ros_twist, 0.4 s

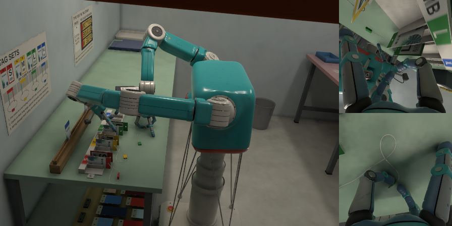R 347 -31 -1, -1 -1 -100, -87 -50 1, 12, tips 0 -12 111, 96 0 109, 0 13 111, -96 0 109. L 479 54 98, -69 -33 -64, 68 0 -74, 13, tips 0 13 111, 96 0 109, 0 -13 111, -96 0 109. Base. Camera 227 1302 788, 0 -89 -46, -100 -5 8

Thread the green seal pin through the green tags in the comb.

right_twist: {linear: {x: 0.000, y: 0.002, z: -0.001}, angular: {x: 0.00, y: 0.00, z: 0.00}}
right_gripper: {position: 0.000}
right_thumb: {thumb_x: 0.000, thumb_y: 0.015, thumb_z: -0.002}
right_index: {index_x: 0.000, index_y: 0.000, index_z: 0.000}
right_middle: {middle_x: 0.000, middle_y: -0.013, middle_z: 0.000}
right_ring: {ring_x: 0.000, ring_y: 0.000, ring_z: 0.000}
left_twist: {linear: {x: 0.000, y: 0.000, z: 0.000}, angular: {x: 0.00, y: 0.00, z: 0.00}}
left_gripper: {position: 0.013}
left_thumb: {thumb_x: 0.000, thumb_y: 0.000, thumb_z: 0.000}
left_index: {index_x: 0.000, index_y: 0.000, index_z: 0.000}
left_middle: {middle_x: 0.000, middle_y: 0.000, middle_z: 0.000}
left_ring: {ring_x: 0.000, ring_y: 0.000, ring_z: 0.000}
cmd_vel: {linear: {x: 0.000, y: 0.000}, angular: {z: 0.000}}
